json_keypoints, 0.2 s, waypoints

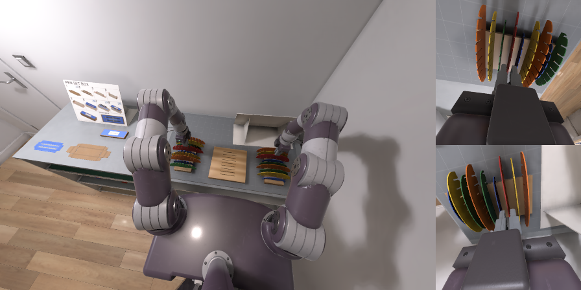R 501 -282 113, 0 0 -100, 100 0 0, 10. L 480 282 119, 1 1 -100, -100 1 -1, 10. Base. Camera 14 10 873, 54 8 -84, 15 -99 0
{"right": {"points": [501.3, -282.4, 233.5, 486.1, -282.0, 113.5, 516.1, -282.0, 113.4]}, "left": {"points": [479.4, 281.5, 238.7, 465.2, 282.4, 118.6, 495.2, 282.2, 118.8]}, "base": [0.0, 0.0, 0.000]}

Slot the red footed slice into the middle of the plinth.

{"right": {"points": [501.3, -282.3, 233.6, 485.9, -281.9, 113.6, 515.9, -281.9, 113.5]}, "left": {"points": [478.5, 280.0, 224.8, 464.5, 281.2, 104.7, 494.5, 281.0, 105.0]}, "base": [0.0, -0.2, 0.000]}
